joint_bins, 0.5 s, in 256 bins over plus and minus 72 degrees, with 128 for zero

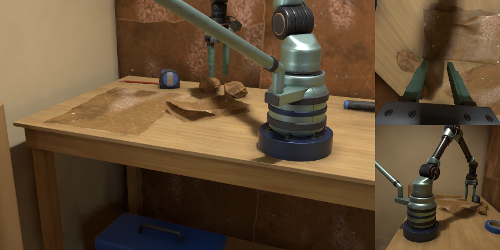R joints 16 29 102 50 -8, 410 -120 920, -1 0 -100, 14 99 0, 41. Camera -701 888 1259, 74 -59 -32, -62 -78 -1

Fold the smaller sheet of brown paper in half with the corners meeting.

128 134 126 123 126 130
